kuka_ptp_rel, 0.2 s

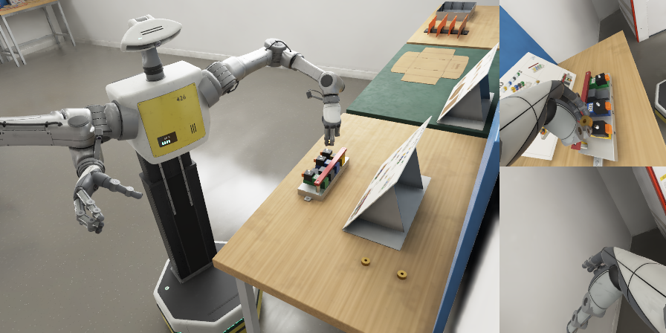R joints -50 115 65 144 -152 70 -11, 529 -324 427, 85 42 -31, 48 -86 17, 104, tips 9 -10 133, 25 112 135, 7 113 135, -11 113 131. L joints -50 78 30 104 -63 52 117, 339 540 128, 0 0 -100, -77 64 0, 18, tips 16 -33 134, 26 -67 135, 7 -67 135, -11 -47 60. Torso joints 801. Base. Camera 1237 -404 935, -70 43 -57, 59 80 -11

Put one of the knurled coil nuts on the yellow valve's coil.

R: PTP_REL {A1 0.01, A2 0.00, A3 0.01, A4 -0.15, A5 0.08, A6 -0.13, A7 -0.09}
L: PTP_REL {A1 0.72, A2 -0.70, A3 -2.05, A4 0.27, A5 -0.84, A6 -1.29, A7 -0.58}
L: GRIP(2.4)
L: SET_middle({middle_x -0.6, middle_y 1.2, middle_z -0.6})
